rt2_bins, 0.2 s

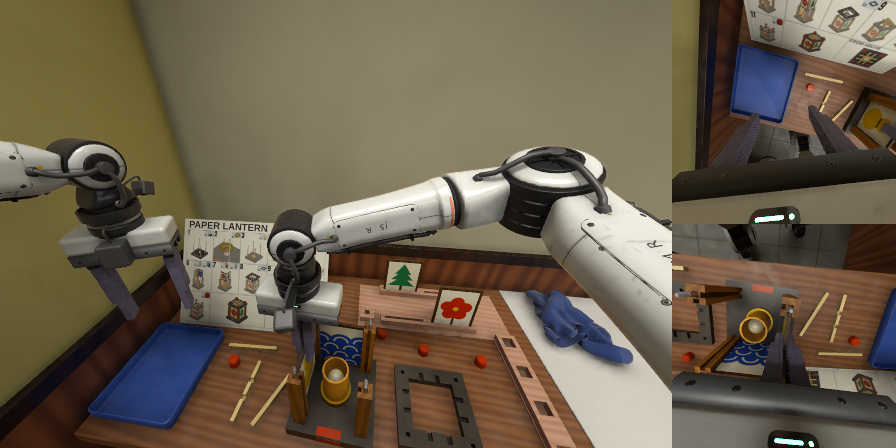R 437 -44 937, 0 0 -100, 45 89 0, 6. L 540 200 1027, 0 0 -100, 0 -100 0, 80. Base. Camera 157 -24 1374, 83 -23 -50, -27 -96 0

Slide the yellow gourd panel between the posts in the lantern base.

0 128 128 128 128 128 128 208 128 128 128 128 128 128 96 128 128 128
